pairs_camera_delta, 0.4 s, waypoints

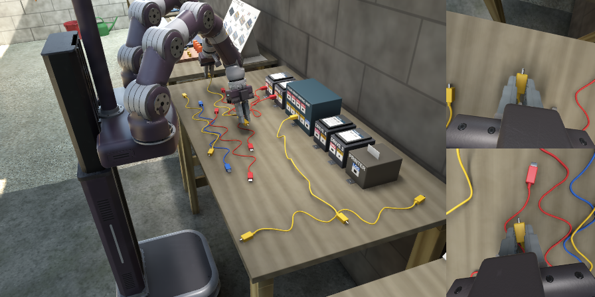R 82 -114 1372, 21 94 27, -88 30 -37, 16. L -72 -374 1764, -7 58 81, 95 -21 23, 16. Base. Camera 732, -6 -83 -55

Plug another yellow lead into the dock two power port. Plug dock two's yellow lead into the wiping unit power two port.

R: position x=+32 y=-67 z=-24 rotation rx=+6.6 ry=-21.3 rz=-6.5 grip=-16 | L: position x=+49 y=-56 z=-94 rotation rx=+1.4 ry=+20.8 rz=+13.7 grip=-16 | base forward=+0 left=+0 turn_left=+0.0
